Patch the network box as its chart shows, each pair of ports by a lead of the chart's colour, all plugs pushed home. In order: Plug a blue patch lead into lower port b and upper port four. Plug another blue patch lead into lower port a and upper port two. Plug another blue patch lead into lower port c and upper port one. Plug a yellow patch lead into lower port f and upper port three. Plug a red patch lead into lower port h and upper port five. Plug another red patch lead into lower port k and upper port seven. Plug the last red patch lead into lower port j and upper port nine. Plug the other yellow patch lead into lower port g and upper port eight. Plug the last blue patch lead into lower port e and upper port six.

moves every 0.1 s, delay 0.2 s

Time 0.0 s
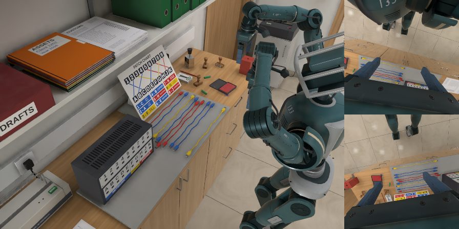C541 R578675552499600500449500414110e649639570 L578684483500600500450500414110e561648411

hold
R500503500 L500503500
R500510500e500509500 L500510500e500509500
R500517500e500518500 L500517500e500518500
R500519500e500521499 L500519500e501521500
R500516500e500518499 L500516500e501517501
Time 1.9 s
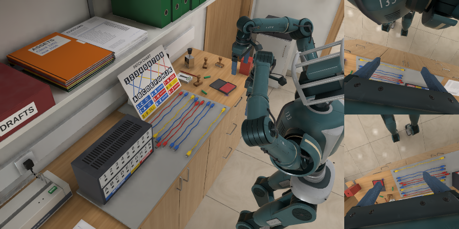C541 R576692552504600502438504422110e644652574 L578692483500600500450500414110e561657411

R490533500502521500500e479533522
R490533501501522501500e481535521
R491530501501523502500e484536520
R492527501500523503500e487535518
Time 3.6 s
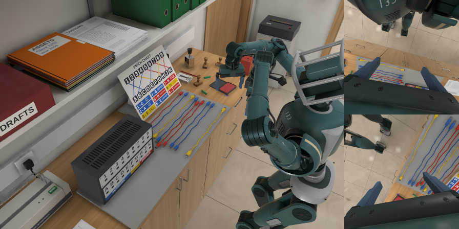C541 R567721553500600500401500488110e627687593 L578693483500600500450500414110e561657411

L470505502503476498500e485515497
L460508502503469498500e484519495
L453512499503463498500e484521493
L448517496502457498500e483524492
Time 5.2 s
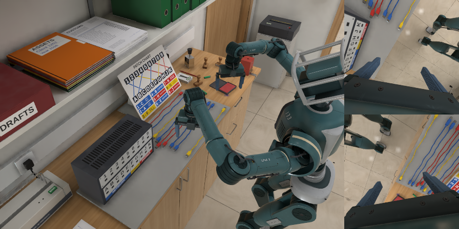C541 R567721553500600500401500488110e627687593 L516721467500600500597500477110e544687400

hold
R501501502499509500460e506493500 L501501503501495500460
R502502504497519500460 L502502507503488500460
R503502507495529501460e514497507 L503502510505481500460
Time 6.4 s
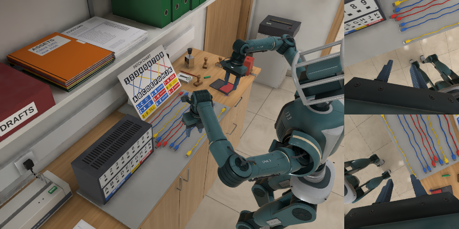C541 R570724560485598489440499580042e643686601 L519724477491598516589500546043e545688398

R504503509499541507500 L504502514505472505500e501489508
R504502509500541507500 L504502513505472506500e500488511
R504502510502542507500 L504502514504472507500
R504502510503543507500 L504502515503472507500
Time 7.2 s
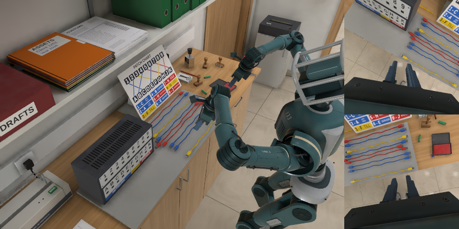C541 R573726569468591525561500579024e651680600 L523726490460591508523501597025e544678409

R504501509506537503500e477485482 L504501512499475507500
R503500506505529502500 L503501509499481505500
R501500504503519501500 L502501506500488503500
R500500501502510500500 L501500503500493502500
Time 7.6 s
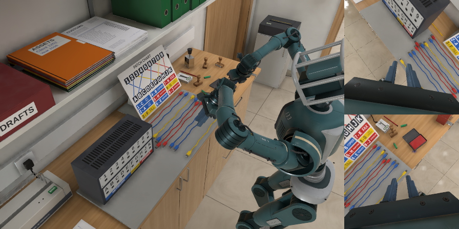C541 R575727573485586548596500529024e642672593 L525727496450586490483501598025e545671426

R500501500
hold
R501500500
R500501500500500500500 L499502501500500500500
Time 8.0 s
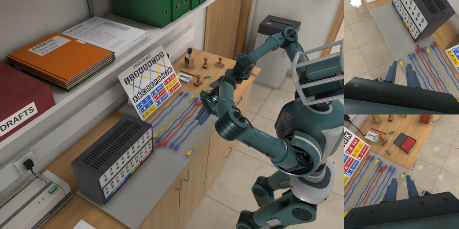C541 R575727574494585553599500511024e637671590 L525727497449585484471500596025e545670431

R495509503500504500500 L495510504500496501500
R489520507499509500500 L490519508499491502500e498504520
R482532511499515500500 L484531514499485502500e496509533
R477540514500520500500 L480540518498481503500
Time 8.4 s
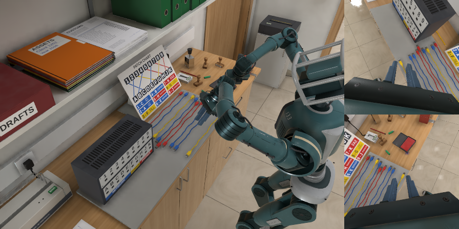C541 R574728574495585553600500509024e636672590 L525728498449584483468500595025e544671433

R475544515500521500500 L478544519498479504500
R475545515500522500500 L478545519498478504500
R475545515500522500500 L478545518497478504500
R476544514500521500500 L479544518497479503500
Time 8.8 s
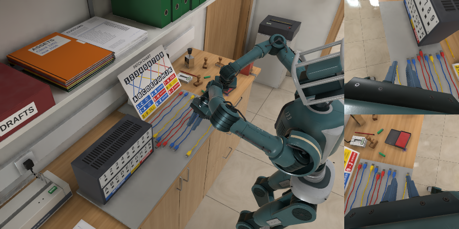C541 R565745580510585552598500481024e623681587 L516745505452582467444501583025e542678451

R479538512500518500500 L482539516498483503500
R484532510500514501500 L486532512498487502500
R491524505500507501500 L492523506499492501500
R496517502500502501500 L497517502500497501500
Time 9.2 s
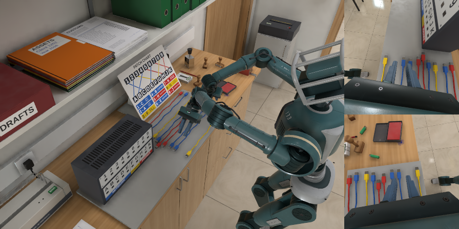C541 R554764586527585545587499451024e609696581 L507764513462578450421501561025e544696471

R499509500 L499510501
R500505500 L500505500
R500502501500500500500 L500502500
hold
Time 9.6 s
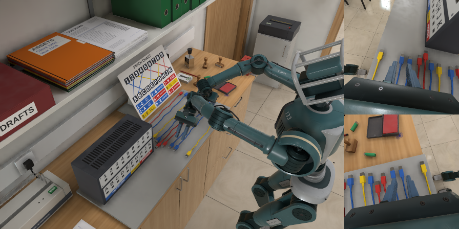C541 R552772587529585544584500445024e606702578 L505772515465577446417500555025e545704476

hold
hold
R503506504501500500497 L496507495500500500497
R506512508 L493514489
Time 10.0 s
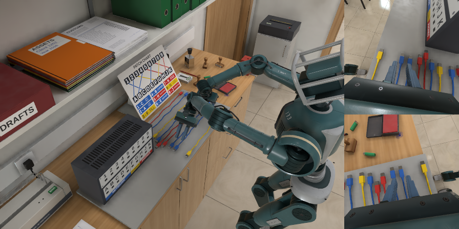C541 R552772588529585544584500445024e606702578 L505772515465577447417500555025e545704476

R507515509 L492517488
R506513508 L493515490
R504511506 L495513493
R503509504 L497510496
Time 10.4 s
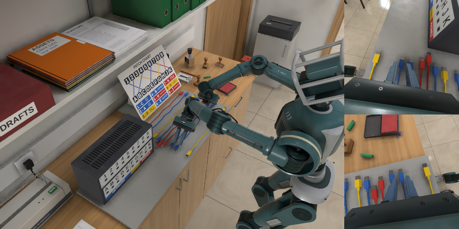C541 R554777591529585544584500445021e607704580 L502778511465577447417500555022e544707474

R502509503 L498509497
R502508502 L499508498
R501505501
hold
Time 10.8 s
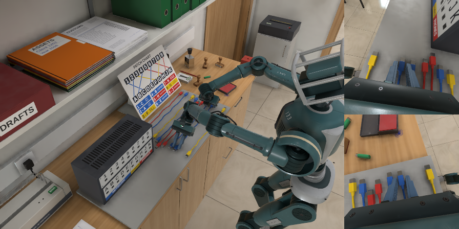C541 R555782593529585544584500445021e608706581 L501782509465577447417500555021e543709473

hold
R500503501500500499478 L499504499500500500478
hold
hold
hold
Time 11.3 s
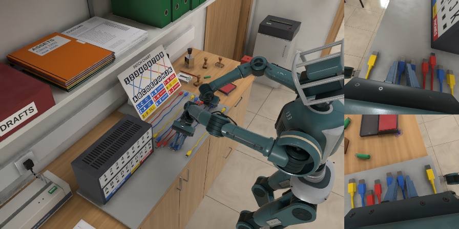C541 R555782593529585545584501445019e608707581 L501782509464577447417499555019e543709473

hold
hold
R500490499 L500490500499501499500
R501476498500498500500 L500475502499503499500
R503457497501494500500e510468504 L501455505500509500500
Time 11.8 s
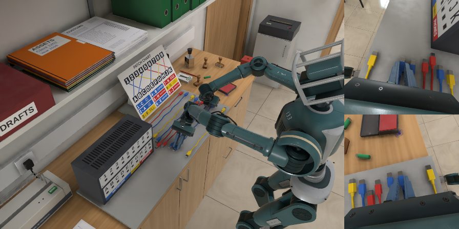C541 R555782593529585545584500445014e607707581 L501782509464577447417500555014e543710473

R507445496501489499500 L502443507499516501500
R510440494501485499500 L502440510498523502500
R511443493502481498500 L503443513498529502500e506453480
R510451490503479498500 L505450516498532502500
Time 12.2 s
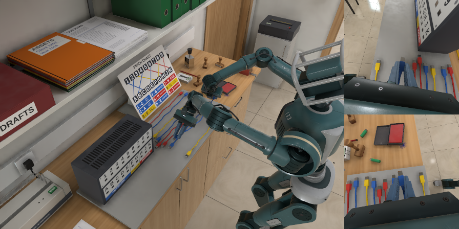C541 R557762591523584549590501456014e612695583 L501762511454575453428500570014e542697469

R509458488503478499500 L507458518499533503500
R507467488503478499500 L508467519499533503500
R506471487503478499500 L509471520499533503500
R504477486503478500500 L511477521500533503500
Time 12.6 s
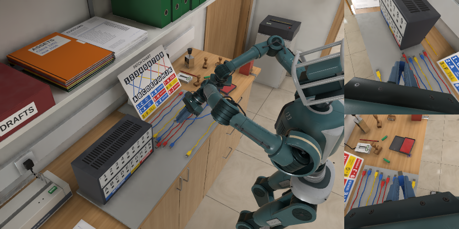C541 R562741587507581558599500488014e623680586 L504741518434572479470500596014e545679460

R502481485503478500500 L513481522501534503500
R501486485503479500500 L514486522501533503500
R499490483503478501500 L516490522501533503500e497497476
R498493484503478501500 L517493522501532503500e497499478
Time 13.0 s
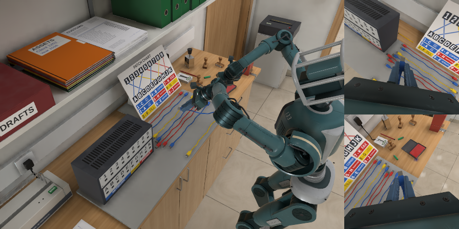C541 R564731580487578561598499522014e631673588 L510731528429569515522501598014e545672448

R498494485502480501500 L516494521502530503500e495504480
R498496489501485501500 L512496516502524502500e495506484
R499497493501490501500 L508498510501516501500
R499499496501494501500 L504499505
